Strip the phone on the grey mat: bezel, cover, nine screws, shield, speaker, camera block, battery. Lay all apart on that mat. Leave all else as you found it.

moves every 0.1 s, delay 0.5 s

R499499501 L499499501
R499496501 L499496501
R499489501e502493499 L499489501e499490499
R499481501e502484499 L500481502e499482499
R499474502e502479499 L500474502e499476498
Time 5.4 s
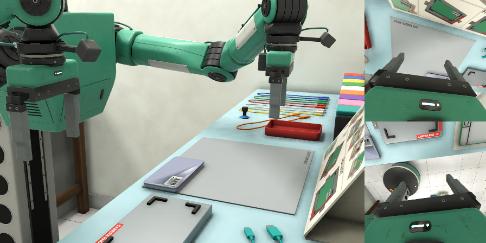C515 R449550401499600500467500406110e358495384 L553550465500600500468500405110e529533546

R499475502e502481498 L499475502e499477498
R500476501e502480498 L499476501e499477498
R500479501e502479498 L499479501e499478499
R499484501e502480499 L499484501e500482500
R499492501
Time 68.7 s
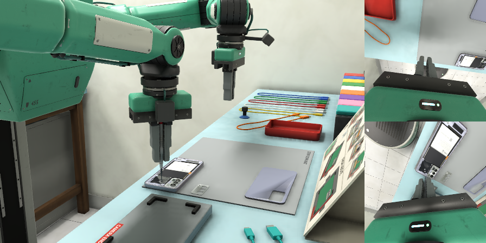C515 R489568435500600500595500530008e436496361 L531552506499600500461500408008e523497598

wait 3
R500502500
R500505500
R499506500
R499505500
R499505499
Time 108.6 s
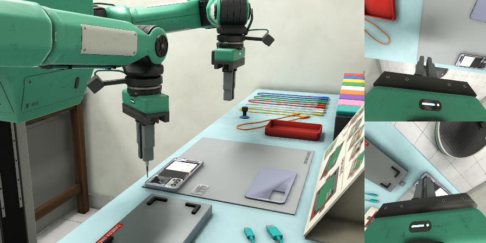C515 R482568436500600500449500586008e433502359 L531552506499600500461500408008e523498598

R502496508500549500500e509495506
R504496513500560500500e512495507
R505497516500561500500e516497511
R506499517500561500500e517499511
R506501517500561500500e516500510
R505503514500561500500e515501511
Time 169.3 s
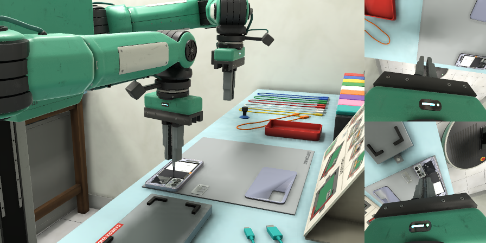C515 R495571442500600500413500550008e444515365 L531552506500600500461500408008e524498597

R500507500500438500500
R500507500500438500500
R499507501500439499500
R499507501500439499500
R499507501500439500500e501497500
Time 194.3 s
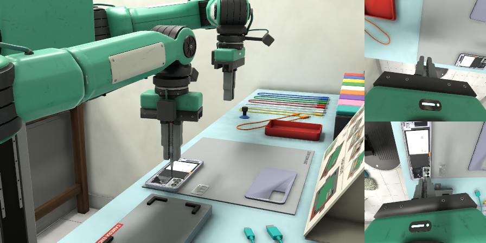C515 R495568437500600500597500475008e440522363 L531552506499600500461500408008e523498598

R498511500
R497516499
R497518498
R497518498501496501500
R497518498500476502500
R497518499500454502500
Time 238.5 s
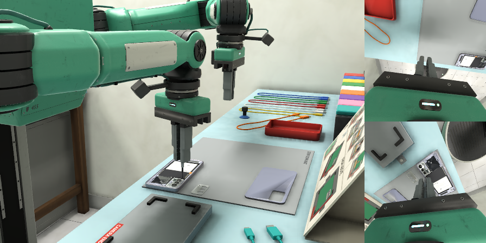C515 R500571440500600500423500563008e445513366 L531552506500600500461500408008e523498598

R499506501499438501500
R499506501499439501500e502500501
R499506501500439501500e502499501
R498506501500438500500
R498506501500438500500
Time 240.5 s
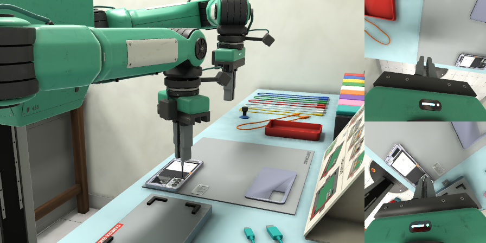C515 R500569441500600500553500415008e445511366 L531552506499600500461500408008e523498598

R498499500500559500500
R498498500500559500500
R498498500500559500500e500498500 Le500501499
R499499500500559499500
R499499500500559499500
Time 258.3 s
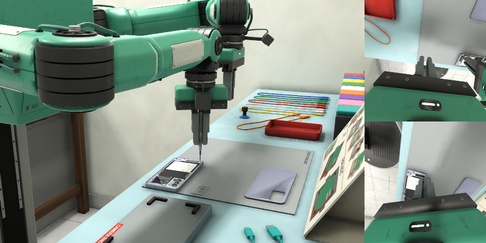C515 R510571467500600500598500519008e464517387 L531552506500600500461500408008e523498598

R499506499500439499500
R499506499500439499500
R500506499500438500500
R500506499500438500500
R500506500500439500500
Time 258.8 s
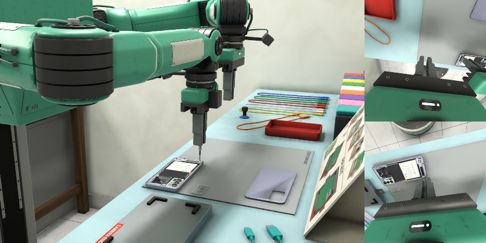C515 R510571467499600500529500596008e464515386 L531552506500600500461500408008e523499598

R500506500501439499500
R500506500501438500500
R499506500500438500500
R499506501500439500500
R499506501500439500500
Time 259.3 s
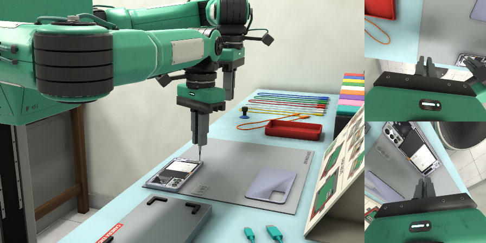C515 R510571466499600499429500570008e464514386 L531552506500600500461500408008e523499598

R499506501500438500500
R499506501500438500500
R499506501500439501500
R499506501500439501500
R499506501500438501500
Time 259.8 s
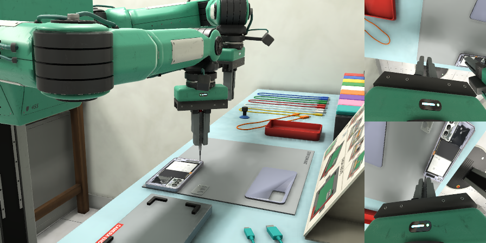C515 R510571466500600499405500470008e464513386 L531552506500600500461500408008e523498598

R498506501500438500500
R498506500500439500500
R498506500500443500500
R499506500500462501500
hold
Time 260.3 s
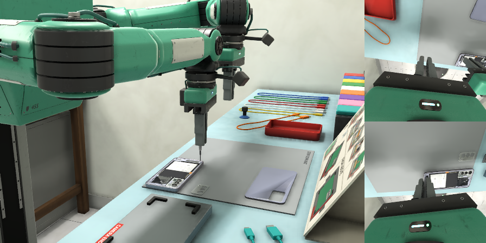C515 R510571467500600499482499402008e464513387 L531552506500600500461500408008e523498598

hold
hold
R499500500
R499495500501504500500
R499494500501524500500e500496499
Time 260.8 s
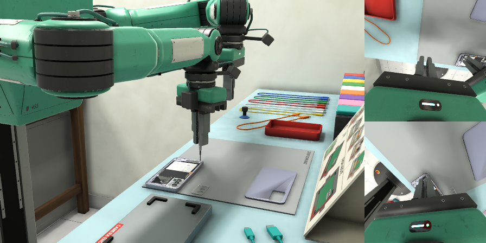C515 R510571467500600500570500429008e464513387 L531552506500600500461500408008e523498598

R499495499500546500500e500496500
R498497499500557500500e501497502
R498498500500560500500
R499498499500560500500
R499498499500560500500
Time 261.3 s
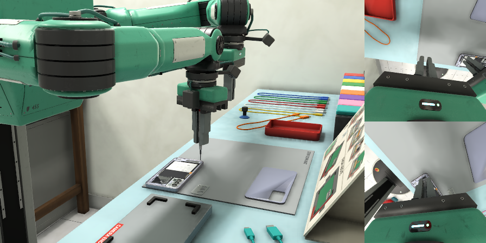C515 R511570467500600500568500427008e464512387 L531553506499600500461500408008e523499598

R498498499501561500500
R498498499501561500500
R498499499500560500500
R498499500500560500500
R498499500500561500500
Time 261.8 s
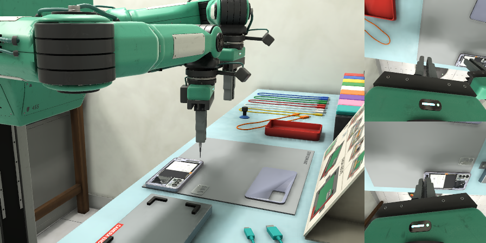C515 R511569467500600500473500404008e464511387 L531552506499600500461500408008e523499598

R498499500500561500500
R498499500500561500500e500498500
R499499500500560500500
R499499500500560500500
R498499500500561500500
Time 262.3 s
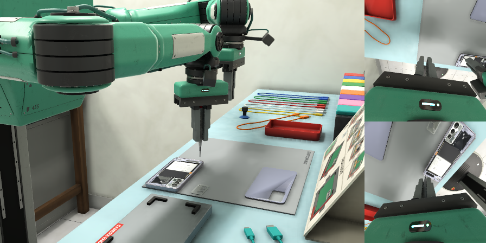C515 R510568467500600500402500479008e464511386 L531552506499600500461500408008e523499598

R498499500500561499500
R499499500500561499500
R499499501500560500500e500498500
R499499501500560501500
R499499500500561500500
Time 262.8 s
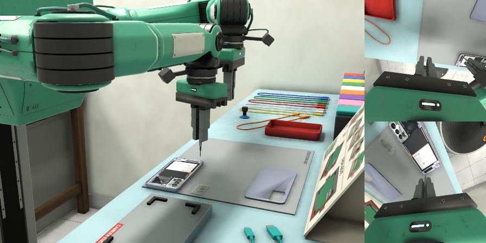C515 R510568467499600500436500577008e464511386 L531552506499600500461500408008e523498598

R499499500500561500500
R499500500500561500500
R500500500500560500500
R500499499500560500500
R499499499500557500500
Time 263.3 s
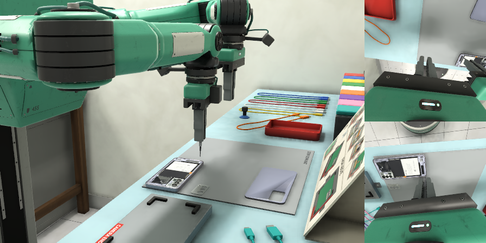C515 R510568467499600500538500592008e464510387 L531552506499600500461500408008e523499598

R499499499500537500500
R499499500500515500500
hold
hold
hold
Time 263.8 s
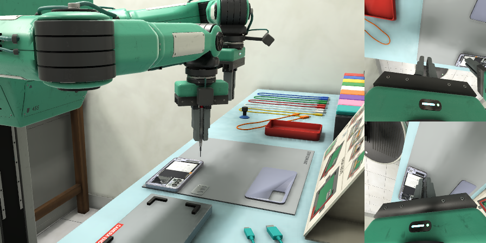C515 R510568467500600500600500510008e464510387 L531552506499600500461500408008e523499598

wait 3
R499502499
R499505499
R499507499
R499505499
R498505499
R498506499500496499500
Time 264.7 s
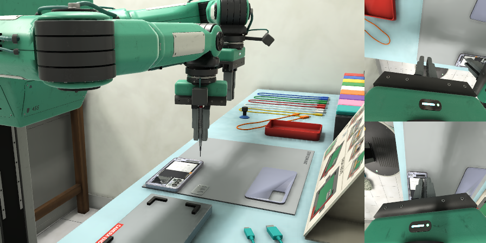C515 R510568467500600500599500487008e465510387 L531552506499600500461500408008e523499598

R497506499500476500500
R498506499500454501500
R498506499500442501500e500501500
R497506499500439500500
R497506499499438500500
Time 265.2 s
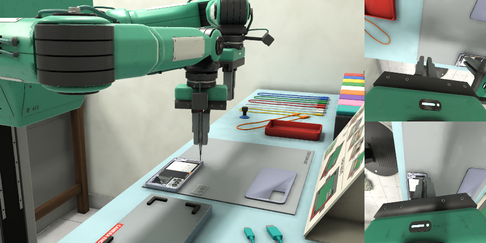C515 R510571467500600500599500487008e464511387 L531552506500600500461500408008e523499598

R498506499499438500500
R498506498499439500500
R498506498500439500500
R498506498500439500500
R499506498499438500500
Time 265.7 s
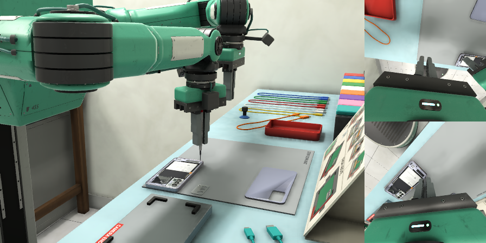C515 R510571467500600501575499567008e464511386 L531552506499600500461500408008e523499598

R499506499499438500500
R499506499499439500500
R499506499500439500500e500501500
R499506499500438500500
R500506499500438500500
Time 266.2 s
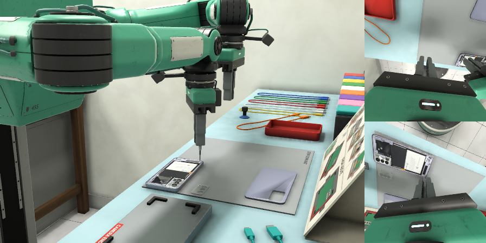C515 R510571467500600500476500597008e464511386 L531552506500600500461500408008e523499598

R500506499500439500500
R500506500500439500500
R499506500500439500500
R499506500500438500500
R499506500500438500500
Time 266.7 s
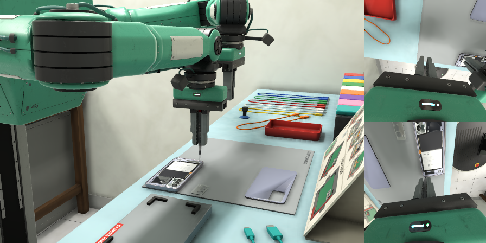C515 R510571466500600500406500534008e464510386 L531552506500600500461500408008e523498598

R499506500500439500500
R499506501500439500500
R499506501500438500500e501502501
R498506501500438500500e501499502
R498506501500439500500e501503501
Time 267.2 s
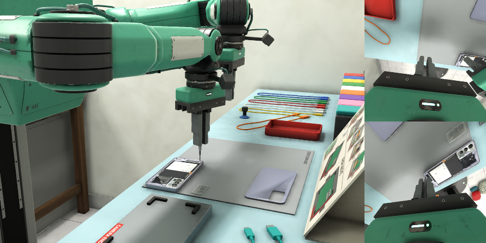C515 R510571466500600500434500425008e464511386 L531552506499600500461500408008e523498598

R498506500499443500500e500505500
R498506500500462500500e500504500
hold
hold
hold
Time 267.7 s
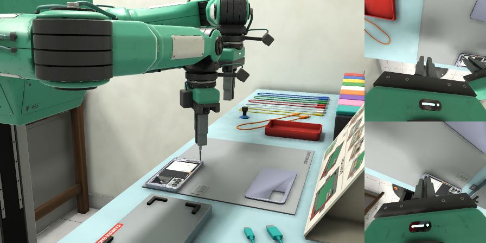C515 R510571467500600500536500407008e464510386 L531552506500600500461500408008e523498598

R499501500
R499496500500503501500
R499495500500523500500
R499495500500545500500
R498497500500556500500
R499498500500558500500
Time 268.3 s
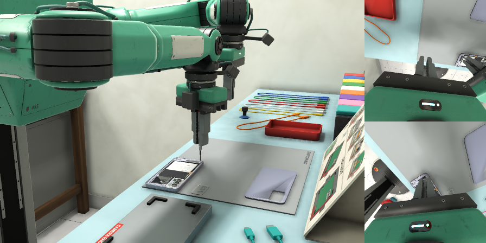C515 R510571467501600501572500431008e464510386 L531552506500600500461500408008e523499598

R499498499500559500500
R499498499500559500500
R498498499501559500500e499496499
R498498499501559500500
R498498499500559500500
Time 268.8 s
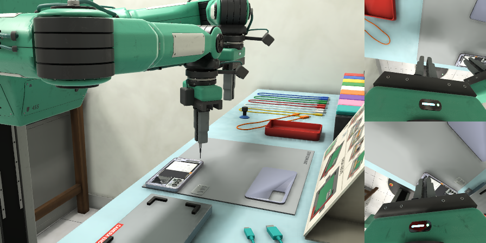C515 R510569467500600500528500404008e464509386 L531552506499600500461500408008e523499598

R498498500500559500500
R498499500500559500500
R498499500500559500500
R499499500500559500500
R499499500500559499500
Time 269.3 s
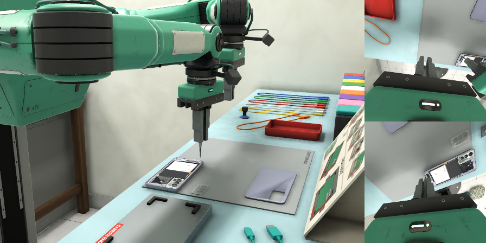C515 R510569466500600500430500429008e464508386 L531552506499600500461500408008e523499598

R498499500500559499500
R498499500500555500500
R498499500500535500500
R499499500500514500500
hold
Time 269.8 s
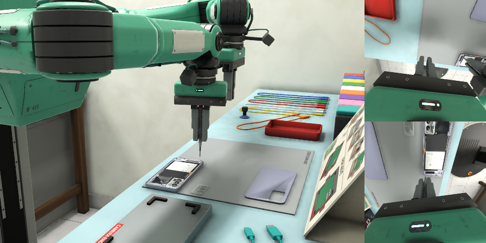C515 R510568466499600500404500526008e464507387 L531552506499600500461500408008e523499598

hold
hold
hold
hold
R498503499
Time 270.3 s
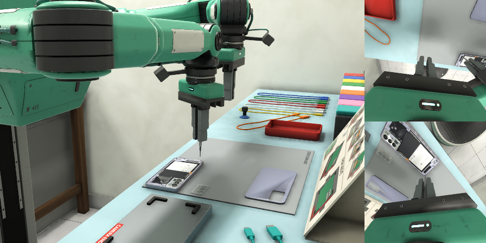C515 R510568467500600500446500584008e464507387 L531552506499600500461500408008e523499598

R498506499
R498506499
R499505499
R498505499
R498505499500496500500
R498506498500475500500e500502500
R499506498500453500500e500502500
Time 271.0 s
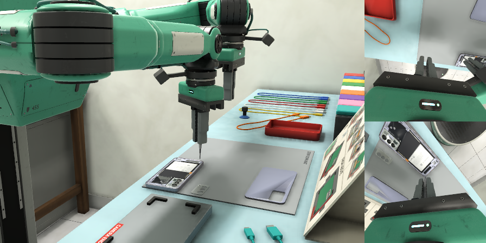C515 R510570467500600500446500584008e464508386 L531552506499600500461500408008e523499598

R499505498500441500500e500503500
R499505499499438501500
R499504499499437501500
R499504499499437500500
R499504499500437500500
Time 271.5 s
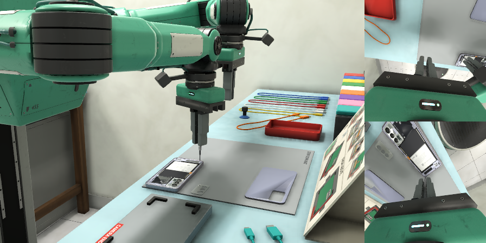C515 R510571466500600500429500570008e464508386 L531552506500600500461500408008e523499598

R499504499500437500500
R499504500500437500500
R499504500499437500500
R498504500499437500500e502501503
R498503500499439501500e501501501
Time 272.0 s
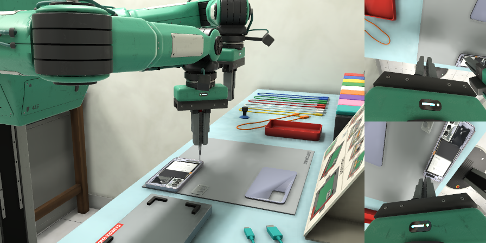C515 R510570466501600500405500468008e464508386 L531552506499600500461500408008e523499598

R498500500500449501500
R499497500500461501500
R499496500500478500500
R499496500
hold
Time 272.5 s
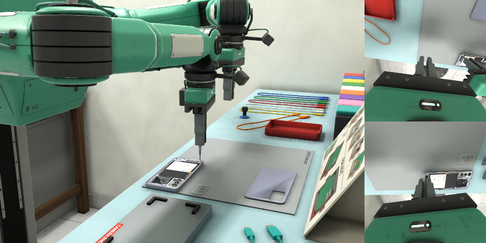C515 R510570466501600500486500401008e464509386 L531552506500600500461500408008e523499598

hold
R499499499500523500500
R499499499500546500500
R499498499500557500500e499497499
R498498500500557500500
